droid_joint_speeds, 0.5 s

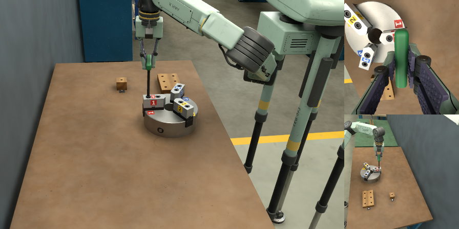R joints -62 118 66 106 56 102 -137, 631 -3 1070, 0 0 -100, 99 -12 0, 17. Torso joints 618. Base. Camera 745 1013 1544, -16 -82 -55, -99 16 5

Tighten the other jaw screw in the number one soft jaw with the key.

[-0.01, -0.01, 0.02, 0.03, 0.01, -0.03, -0.04, 1.00, 0.000, 0.000, 0.000, 0.000]
